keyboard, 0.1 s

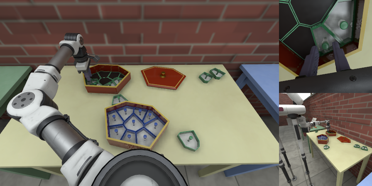R -300 510 558, 1 100 0, 9 0 -100, 28. Base. Head 0 50. Camera 583, 0 76 65, 100 0 0

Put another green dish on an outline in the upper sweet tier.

> a10 r6 s8 q1
